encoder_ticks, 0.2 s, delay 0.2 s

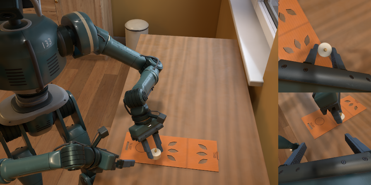R joints 52 11 -56 83 -97 72 -61, 448 111 939, -15 73 -66, 92 35 17, 110. L joints 34 49 -43 119 -144 88 53, 480 247 904, 48 5 -88, 8 -100 -1, 36. Torso joints 416. Base. Camera 1033 -210 1717, -65 46 -61, 58 81 -1
2636,2172,1413,2996,947,2865,1351,110,2434,2604,1562,3397,412,3048,2652,36,416,0,0,2048

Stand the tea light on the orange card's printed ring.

2637,2167,1411,2991,949,2867,1346,110,2420,2615,1565,3415,410,3044,2660,33,416,0,0,2049
